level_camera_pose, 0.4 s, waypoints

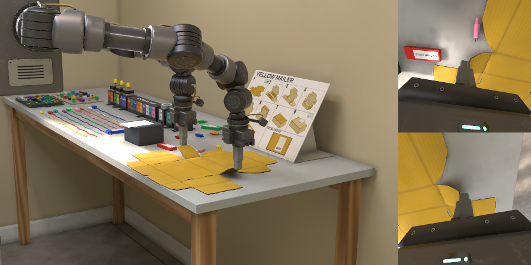R 124 550 1875, 1 100 0, 53 -1 -85, 0. L -54 550 2163, 0 100 1, 53 1 -85, 0. Base. Camera 595, 0 23 97, 100 -1 0
R531637719501600500553499415000 L487637791500600501553501415000 B500500500

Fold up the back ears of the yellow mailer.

R533646716501600501553500415000 L485645794501600500553500415000
